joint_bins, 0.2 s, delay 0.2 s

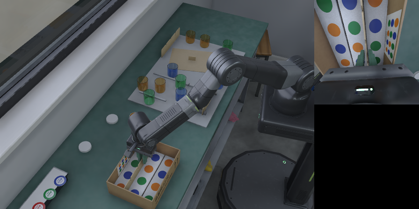R joints -43 71 46 0 63 -38, 611 422 874, 0 0 -100, 99 -17 0, 12. Torso joints 535. Base. Camera 310 1194 2066, 20 -66 -72, -96 -28 -1

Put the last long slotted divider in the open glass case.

128 124 128 128 132 128 27 128 128 128 128
